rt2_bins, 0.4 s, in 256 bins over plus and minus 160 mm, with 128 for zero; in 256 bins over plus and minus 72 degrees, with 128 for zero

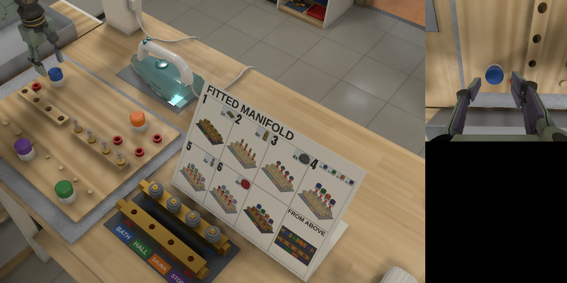R 743 260 90, 0 0 -100, -100 -3 0, 60. Base. Camera 260 -825 981, 48 43 -76, 65 -76 -1

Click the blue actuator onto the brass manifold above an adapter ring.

0 132 126 110 128 128 128 128 128 128 128
